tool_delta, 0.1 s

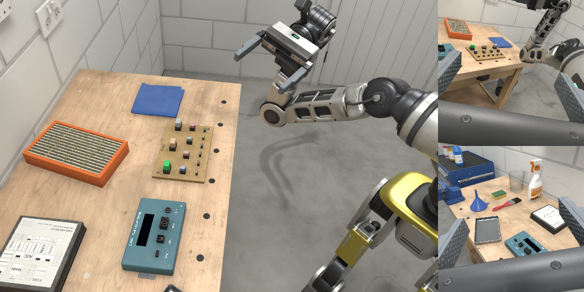R 104 430 638, -67 15 -73, -74 -21 63, 106. L 430 478 310, -66 7 75, 74 -13 66, 110. Camera 1714, 3 71 70, 100 -4 0

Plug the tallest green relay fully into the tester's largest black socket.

R459529522486490508489
